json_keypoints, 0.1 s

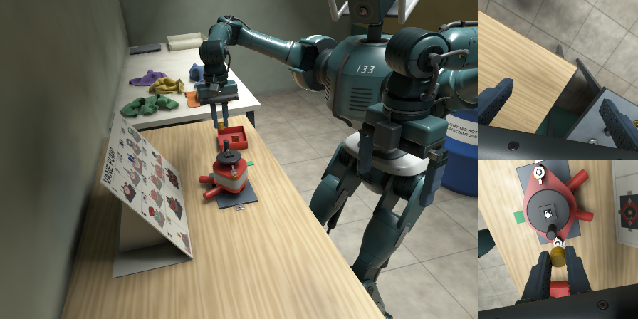R 443 -180 210, 0 -1 -100, 96 -29 0, 19. L 406 389 290, 0 0 -100, 0 100 0, 110. Base. Camera 850 689 624, -41 -77 -49, -86 50 -8
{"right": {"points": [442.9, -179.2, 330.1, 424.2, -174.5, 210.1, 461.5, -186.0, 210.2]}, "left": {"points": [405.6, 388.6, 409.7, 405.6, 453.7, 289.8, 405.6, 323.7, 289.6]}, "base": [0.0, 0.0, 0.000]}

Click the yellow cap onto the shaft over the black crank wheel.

{"right": {"points": [447.6, -143.4, 315.1, 433.2, -139.8, 195.1, 461.7, -148.6, 195.1]}, "left": {"points": [405.8, 388.8, 409.8, 405.8, 453.8, 289.8, 405.8, 323.8, 289.8]}, "base": [0.0, 0.1, 0.000]}
